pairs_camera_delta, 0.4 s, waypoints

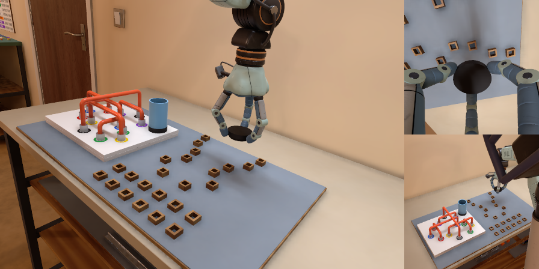R 84 -7 624, -8 91 41, 99 3 13, 50, tips 0 -32 146, 29 17 146, -29 17 146. Base. Camera 362, 9 -91 -40

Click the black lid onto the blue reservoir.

position x=-105 y=-78 z=+71 rotation rx=+0.1 ry=-0.1 rz=+0.3 grip=-15 thumb thumb_x=+0 thumb_y=+12 thumb_z=-4 index index_x=-16 index_y=-9 index_z=-6 middle middle_x=+16 middle_y=-9 middle_z=-6 | base forward=+0 left=+0 turn_left=+0.0
